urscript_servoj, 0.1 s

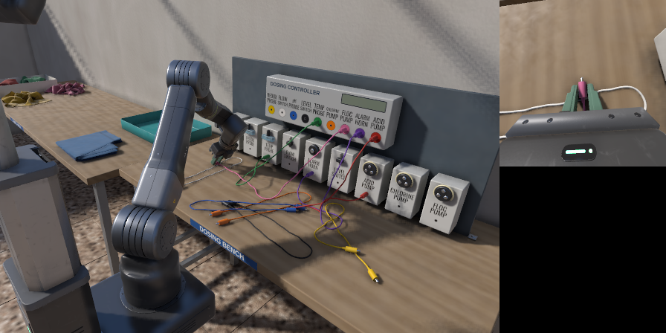R joints -30 51 63 38 52 -79, 604 384 16, 1 57 -82, 100 -3 0, 18. Torso joints 395. Base. Camera -241 -637 615, 65 63 -43, 70 -71 1
servoj([-0.5282, 0.8981, 1.1028, 0.6663, 0.9070, -1.3734])
rq_move(213)
set_torso([0.395])
set_base([0.000, 0.000, 0.0000])

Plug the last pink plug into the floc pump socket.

servoj([-0.5258, 0.8964, 1.1066, 0.6669, 0.9078, -1.3773])
